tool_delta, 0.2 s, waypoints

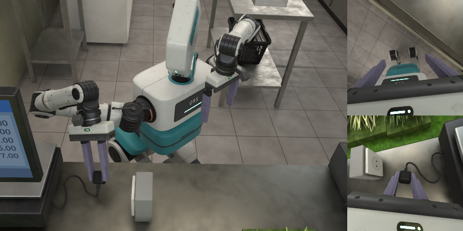R -172 853 678, 16 85 -50, -94 29 20, 35. L 206 792 945, 0 100 0, -71 0 -70, 128. Camera 920, 4 66 75, 100 -6 0

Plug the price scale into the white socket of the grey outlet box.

R506493502502493518465 L500500500
